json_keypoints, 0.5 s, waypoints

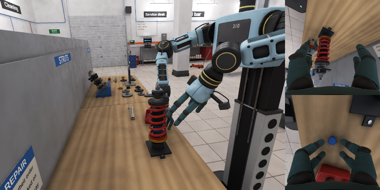R 407 -106 785, 0 0 -100, 99 10 0, 38, tips 18 -27 131, 19 27 131, -19 27 131, -19 -27 131. L 448 220 1030, 26 -45 -86, 86 50 0, 112, tips 19 66 131, 19 -66 131, -19 -66 131, -19 66 131. Base. Camera 696 687 1264, -20 -93 -31, -97 22 -3
{"right": {"points": [406.5, -106.1, 904.5, 377.8, -109.3, 784.5, 435.3, -103.3, 784.5], "thumb": [18.1, -27.0, 130.8], "index": [18.6, 27.1, 131.1], "middle": [-18.6, 26.9, 131.1], "ring": [-18.6, -26.9, 130.9]}, "left": {"points": [416.4, 273.4, 1132.2, 504.5, 252.8, 1029.6, 390.7, 186.5, 1029.6], "thumb": [18.9, 66.0, 130.8], "index": [18.6, -66.3, 131.1], "middle": [-18.6, -66.4, 131.1], "ring": [-18.6, 66.3, 130.9]}, "base": [0.0, 0.0, 0.000]}

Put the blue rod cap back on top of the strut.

{"right": {"points": [406.8, -106.8, 896.4, 381.3, -109.7, 776.4, 432.8, -104.3, 776.5], "thumb": [18.1, -22.0, 130.8], "index": [18.6, 21.1, 131.1], "middle": [-18.6, 21.0, 131.1], "ring": [-18.6, -20.9, 130.9]}, "left": {"points": [416.2, 273.5, 1132.1, 504.4, 252.7, 1029.5, 390.6, 186.5, 1029.6], "thumb": [19.0, 65.8, 130.9], "index": [18.6, -66.5, 130.6], "middle": [-18.6, -66.5, 130.6], "ring": [-18.6, 67.0, 130.3]}}
